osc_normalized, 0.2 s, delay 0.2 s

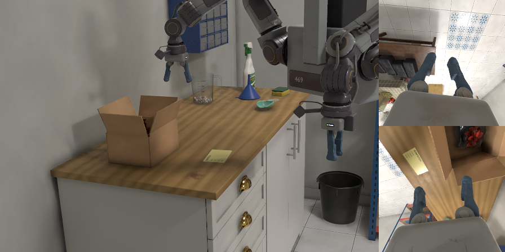R 322 -435 274, 0 -1 -100, 54 -84 1, 72. L 328 282 194, -1 0 -100, -93 -37 1, 24. Base. Camera 1191 1025 592, -51 -82 -28, -84 54 -5

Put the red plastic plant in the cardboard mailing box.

[0.000, 0.000, 0.000, 0.000, 0.000, 0.000, -1.00, 0.000, 0.000, 0.000, 0.000, 0.000, 0.000, 0.34, 0.000, 0.000, 0.000]
